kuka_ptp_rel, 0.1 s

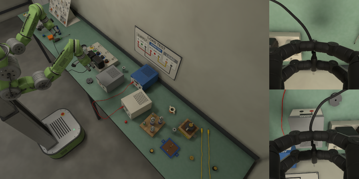R joints 10 -25 91 62 70 -154 -32, 494 -253 289, 23 3 -97, 0 100 3, 0, tips 19 -5 129, 18 4 129, -18 10 129, -18 -10 129. L joints 8 -24 89 64 66 -155 -32, 494 258 289, 23 3 -97, -1 100 3, 0, tips 18 5 129, 18 -5 130, -18 -10 129, -18 10 129. Torso joints 826. Base. Camera 173 -1087 1245, 38 41 -83, 74 -67 0

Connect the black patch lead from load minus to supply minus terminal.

R: PTP_REL {A1 -0.01, A2 -0.14, A3 0.10, A4 0.08, A5 0.02, A6 -0.03, A7 0.03}
R: GRIP(0.4)
L: PTP_REL {A1 0.03, A2 -0.12, A3 0.07, A4 0.08, A5 0.04, A6 -0.02, A7 0.00}
L: GRIP(0.4)
SET_base({forward -2.3, left -28.8, turn_left 0.00})
